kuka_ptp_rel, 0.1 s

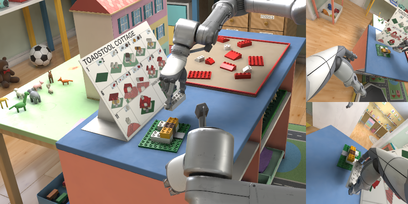R joints 57 72 -61 123 74 -49 15, 601 -209 80, 0 0 -100, 63 78 0, 62, tips 10 -3 134, 17 103 137, 7 48 68, -11 45 61. L joints 51 69 -41 75 -62 81 -157, 603 298 176, -53 -62 -57, -83 25 50, 104, tips 9 10 133, 25 -112 135, 6 -113 135, -11 -113 131. Torso joints 591. Base. Camera 719 974 716, -3 -88 -48, -100 7 -7

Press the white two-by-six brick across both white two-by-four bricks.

R: PTP_REL {A1 1.94, A2 -3.35, A3 -0.28, A4 -3.06, A5 1.79, A6 -1.11, A7 -2.85}
R: GRIP(46.6)
L: PTP_REL {A1 -0.01, A2 0.03, A3 0.01, A4 0.08, A5 0.00, A6 -0.03, A7 0.04}
